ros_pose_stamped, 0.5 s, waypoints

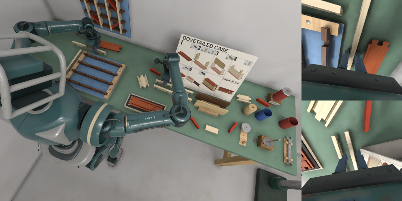R 477 -384 931, 0 1 -100, 100 0 0, 28. L 550 142 897, 0 0 -100, 100 1 0, 19. Base. Camera -62 -432 1783, 40 10 -91, 35 -94 6
right_pose: {position: {x: 0.4770, y: -0.3838, z: 0.9313}, orientation: {x: -0.706, y: -0.708, z: -0.003, w: 0.001}}
right_gripper: {position: 0.0284}
left_pose: {position: {x: 0.5502, y: 0.1417, z: 0.8966}, orientation: {x: -0.705, y: -0.709, z: 0.001, w: 0.001}}
left_gripper: {position: 0.0192}
base: {forward: 0.0000, left: 0.0000, turn_left: 0.000}

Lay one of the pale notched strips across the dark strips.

right_pose: {position: {x: 0.4771, y: -0.3839, z: 0.9306}, orientation: {x: -0.707, y: -0.708, z: -0.004, w: 0.002}}
left_pose: {position: {x: 0.5504, y: 0.1416, z: 0.9002}, orientation: {x: -0.708, y: -0.706, z: 0.002, w: 0.001}}
left_gripper: {position: 0.0004}
